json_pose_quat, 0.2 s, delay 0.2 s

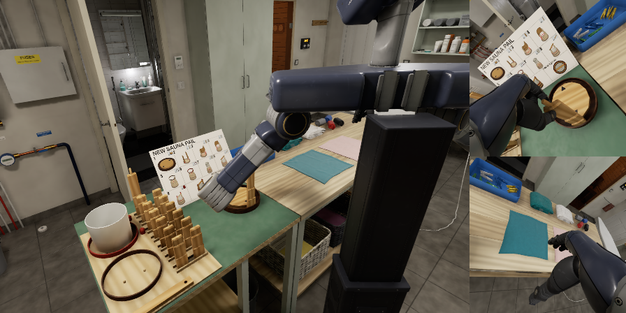R 501 -200 1232, 0 0 -100, 95 30 0, 96, tips 15 -12 123, 21 106 124, 4 106 125, -13 107 122, -28 104 102. L 353 319 1099, 3 -1 -100, -76 -65 -1, 1, tips 15 -35 124, 16 -57 125, 7 -45 63, -10 -43 56, -22 -42 51. Base. Camera -623 328 1645, 89 5 -45, 3 -100 -4
{"right": {"position": [0.501, -0.200, 1.232], "rotation": [0.001, 0.592, 0.806, -0.002], "gripper": 0.096, "thumb": [0.015, -0.012, 0.123], "index": [0.021, 0.106, 0.124], "middle": [0.004, 0.106, 0.125], "ring": [-0.013, 0.107, 0.122], "little": [-0.028, 0.104, 0.102]}, "left": {"position": [0.353, 0.319, 1.099], "rotation": [0.001, 0.909, -0.415, 0.015], "gripper": 0.001, "thumb": [0.015, -0.035, 0.124], "index": [0.016, -0.057, 0.125], "middle": [0.007, -0.045, 0.063], "ring": [-0.010, -0.043, 0.056], "little": [-0.022, -0.042, 0.051]}, "base": [0.000, 0.000, 0.000]}

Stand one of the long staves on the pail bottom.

{"right": {"position": [0.500, -0.200, 1.232]}, "left": {"position": [0.354, 0.318, 1.095], "rotation": [0.000, 0.909, -0.415, 0.015], "gripper": 0.000, "thumb": [0.015, -0.043, 0.122], "index": [0.017, -0.050, 0.123], "middle": [0.007, -0.046, 0.062], "ring": [-0.011, -0.042, 0.056]}}
